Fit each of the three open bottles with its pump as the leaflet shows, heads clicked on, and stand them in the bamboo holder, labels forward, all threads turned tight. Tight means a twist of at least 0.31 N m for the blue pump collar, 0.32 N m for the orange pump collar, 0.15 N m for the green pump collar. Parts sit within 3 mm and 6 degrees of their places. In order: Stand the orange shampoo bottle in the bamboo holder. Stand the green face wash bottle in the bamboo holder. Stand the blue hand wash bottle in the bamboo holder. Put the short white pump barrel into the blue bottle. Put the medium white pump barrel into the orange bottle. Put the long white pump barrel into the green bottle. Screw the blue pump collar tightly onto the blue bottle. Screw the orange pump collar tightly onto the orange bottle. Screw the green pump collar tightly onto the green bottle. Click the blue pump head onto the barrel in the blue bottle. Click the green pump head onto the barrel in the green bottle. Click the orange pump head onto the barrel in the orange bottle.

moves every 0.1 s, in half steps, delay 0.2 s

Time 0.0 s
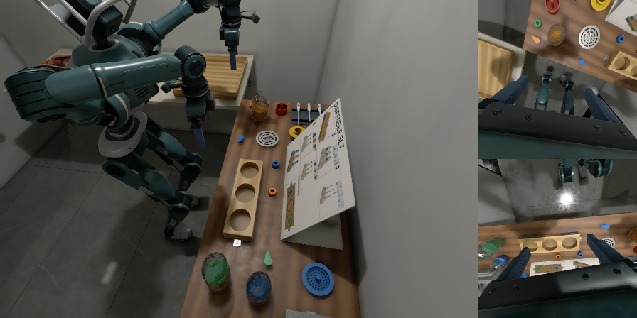C549 R470622384500600500506500600110e406560345 L493615475500600501495501400110e458578538

hold
B503499495
B510498483
B519496467
B528493452
B535491441
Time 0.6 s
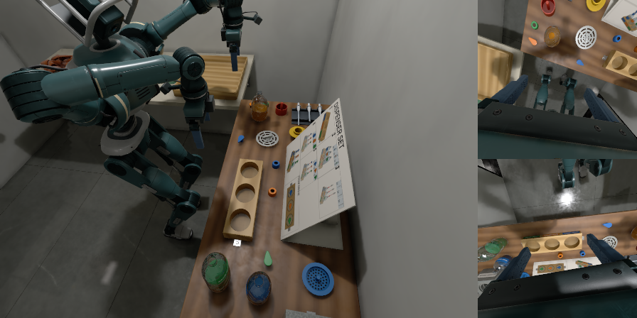C549 R470622381500600500509500600110e405560344 L496615470500600500491500400110e461578536

B538490435
B539490433
B537490435
B533491443
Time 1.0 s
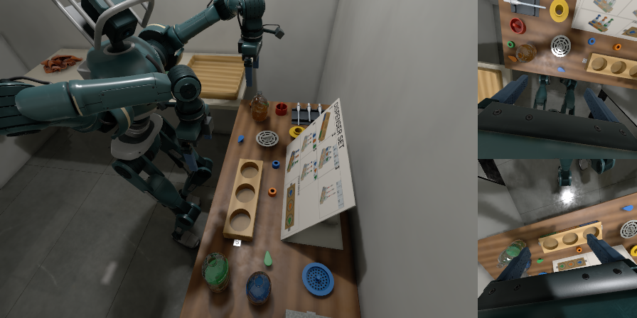C549 R469622359500600500527500596110e399560336 L511615442500600501473501404110e487578515

B527493454
B518495469
B508498485
hold
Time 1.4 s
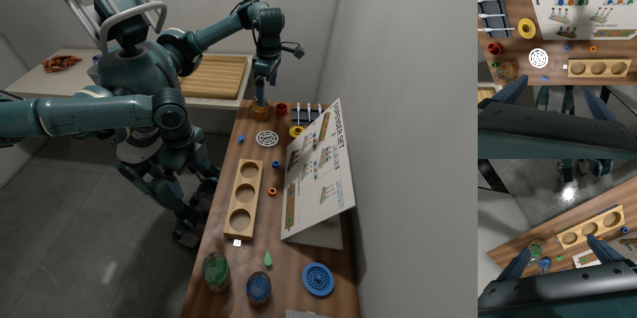C549 R465623340500600500543500590110e392560329 L520616415500600501458501409110e510578489

hold
hold
hold
hold
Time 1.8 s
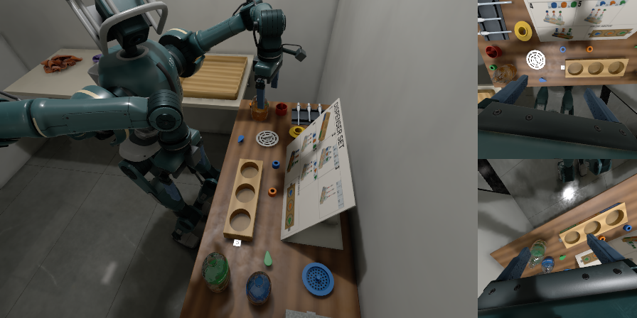C549 R464622339500600500544500590110e390560328 L520615413500600501457501410110e513578485

hold
R478502525500504500500 L499508516500500500492
R453504551500510500500 L499518537500500500477
R432502571500512500500 L497528564
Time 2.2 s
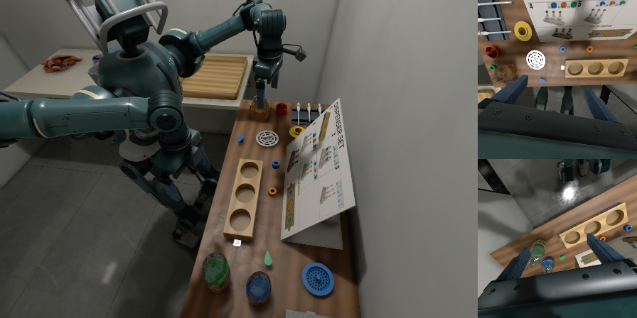C549 R464622339500600500544500590110e390560328 L520616414500600501457501410110e512578485

R426502578500514500500 L497536585500500500474
R439504563500512500500 L498544598
R460504542500508500500 L498546602502500501477
R481502521 L498546602e482532601
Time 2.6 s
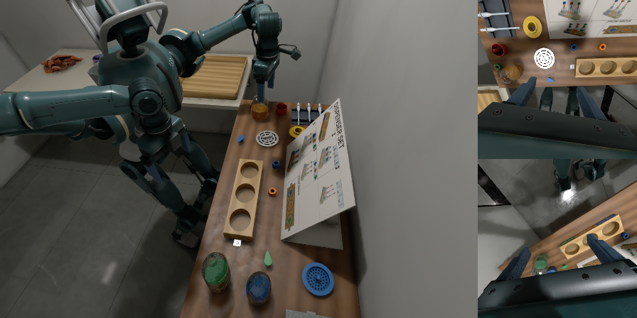C549 R449623355501600499552500585110e380560329 L520622429500600500457500410075e514583499

R494500506 L497548601499500502490e472532600
L497548601
L498546602
L498546602502500501500
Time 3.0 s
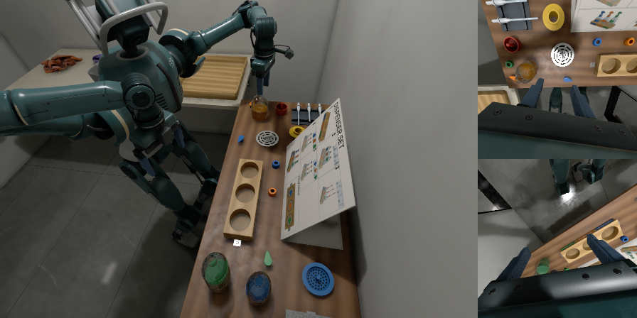C549 R446624359501600500554500584110e377560330 L519633452500600500457500410052e510590522

L496542595
L496534574
L499524552
L500516534
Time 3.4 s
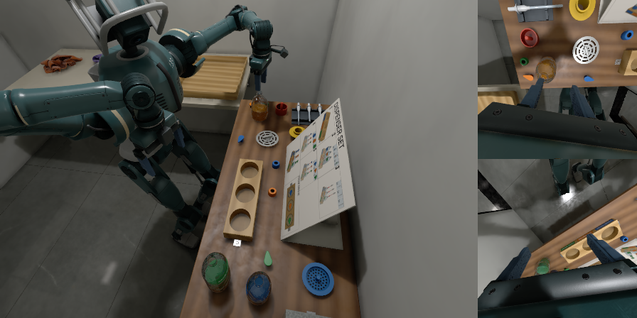C549 R446624359501600500554500584110e377560330 L518643473499600500457500410052e499600542

L499510523
L500504513
hold
L501500498
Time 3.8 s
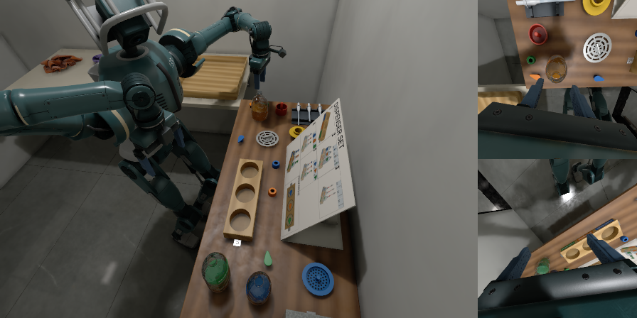C549 R446624359501600500554500584110e377560330 L518646480499600500457500410052e493604549

hold
hold
hold
L500518500
L500534500
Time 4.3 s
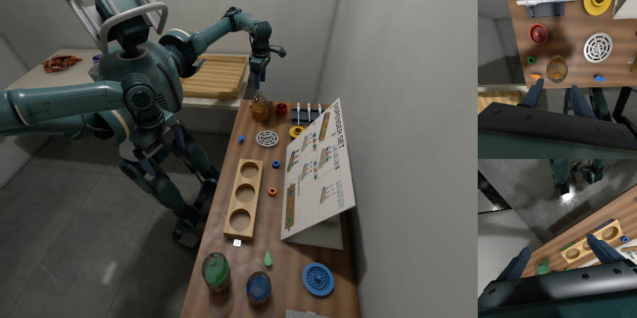C549 R446624359501600500554500584110e377560330 L518646480499600501457500410052e493604549

L498540499
L500540500
L500536500
L500530500
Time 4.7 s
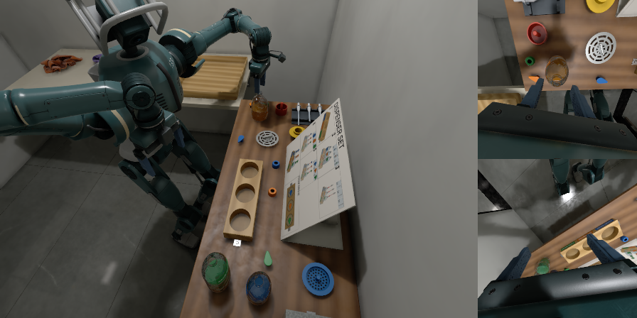C549 R446624359501600500554500584110e377560330 L518652480499600501457500410052e492605549

L500516500
hold
hold
L500500500500500500468
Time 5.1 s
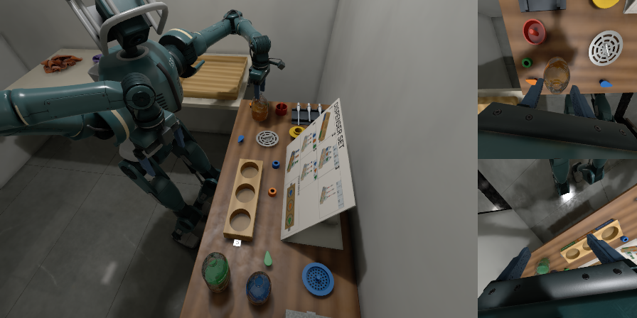C549 R446624359501600500554500584110e377560330 L518658480499600501457500410052e492607550

hold
hold
hold
hold
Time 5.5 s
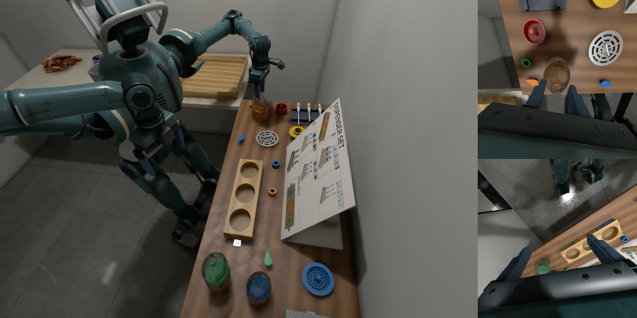C549 R446624359501600500554500584110e377560330 L518658480499600501457500410038e492607550

hold
hold
L500500500500500500497
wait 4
L500476500500498500500
L499454496500494500500
L495446474500484500500e522476477
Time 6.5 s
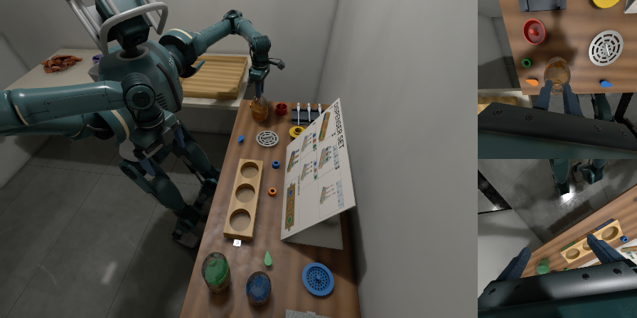C549 R446624359501600500554500584110e377560330 L518658480499600501457500410023e492607550

L492448452500474500500e537470461
L488454428501464498500e548462446
L484464409500458500500
L482472401500456500500
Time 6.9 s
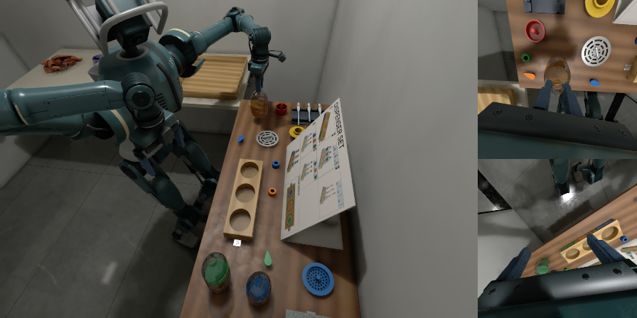C549 R446624359501600500554500584110e377560330 L517648475499600501468500405023e496602545

L483478399500456500500
L481482396500458500500
L481486396498458499500
L481488398498456499500e526470401
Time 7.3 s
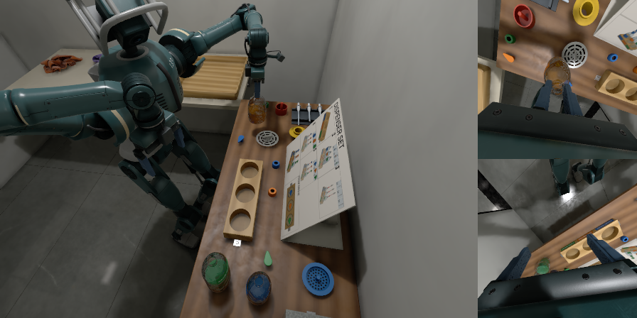C549 R446624359501600500554500584110e377560330 L513641453499600501500501400023e509594527

L483490399500456500500e518468399
L483492399501456498500e510472397
L481494396498456499500e503480399
L481494396498458499500e497484399
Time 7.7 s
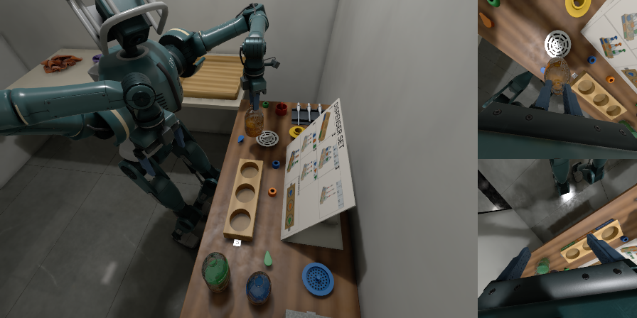C549 R446624359501600499554500584110e377560330 L509639431499600501532501405023e515588504

L481496398500458500500e489486398
L481498398500456500500e483490399
L483500397499456498500e476494401
L483502397499458498500e468498398
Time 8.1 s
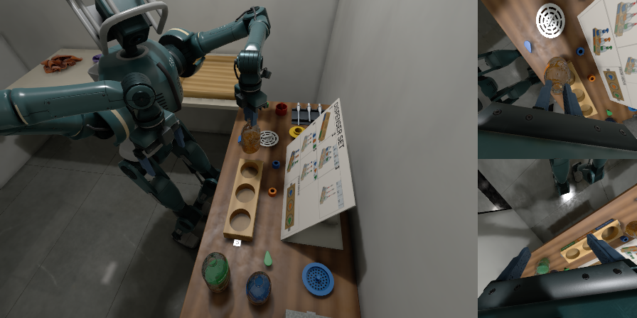C549 R446624359501600499554500584110e377560330 L505638407499600501561501421023e514584481

L483506399500458500500e461504400
L483508399500456500500e454508403
L483512403498458499500e451514408
L487518425498466499500
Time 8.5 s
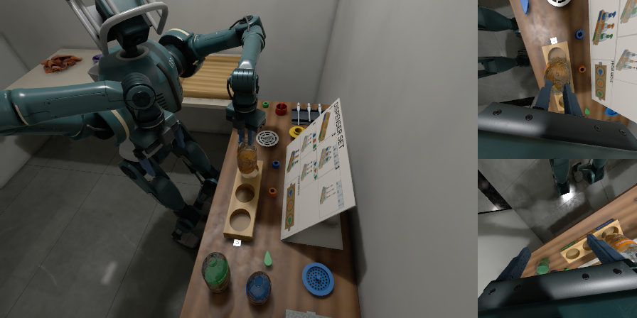C549 R446624359500600500554500584110e377560330 L501639384499600501584501445023e507584458

L494520450498474499500
L499514477498486499500
L502504494
L502498501
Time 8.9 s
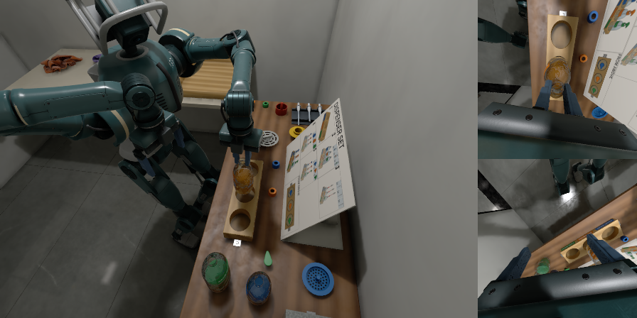C549 R446624358501600500554500584110e377560330 L498643367499600501595501469023e498587442

hold
hold
L504516501501500498500
L506534502
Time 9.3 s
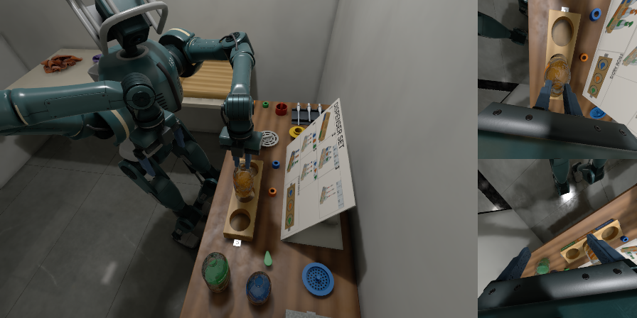C549 R446624359501600500554500584110e377560330 L498643367500600500596500471023e498588441

L503546503
L499550502
L499544502
L500532500
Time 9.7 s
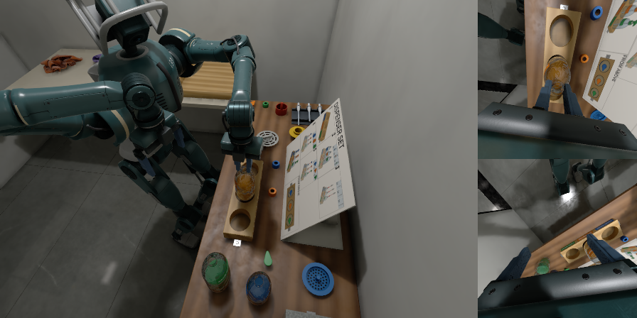C549 R446624359501600500554500584110e377560330 L499650367501600501596500471023e499591441

L500514500
hold
hold
hold
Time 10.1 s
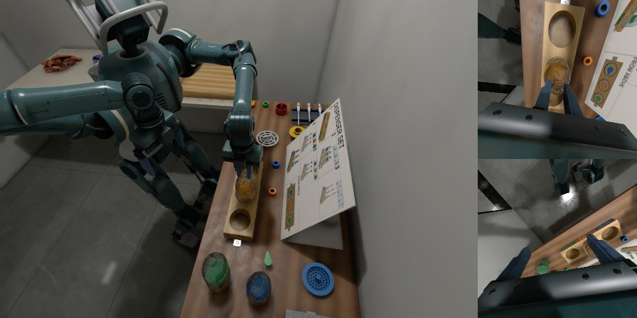C549 R446624359501600500554500584110e377560330 L499657367501600500596499471023e500594441

R510504480500504500490 L500504500500498500529
R522510454500508500472
R537516427500512500500
R547520408500514500470
